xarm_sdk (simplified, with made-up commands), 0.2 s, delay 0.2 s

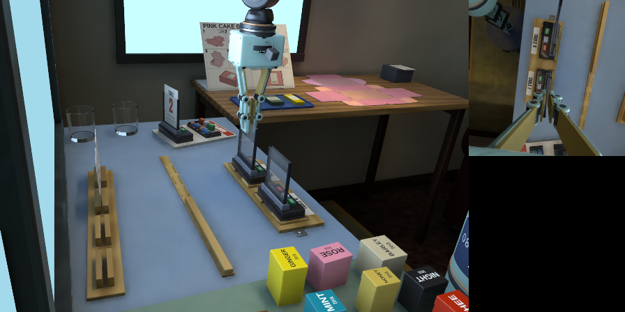R 657 -293 1031, 1 0 -100, 94 33 1, 6. Base. Camera 771 754 1402, -7 -91 -41, -100 5 7
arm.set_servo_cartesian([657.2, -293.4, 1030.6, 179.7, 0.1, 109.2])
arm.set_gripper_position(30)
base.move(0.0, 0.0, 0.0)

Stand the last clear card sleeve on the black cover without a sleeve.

arm.set_servo_cartesian([657.3, -293.5, 1006.5, 179.8, 0.1, 109.2])
arm.set_gripper_position(21)
base.move(0.0, -0.1, 0.0)
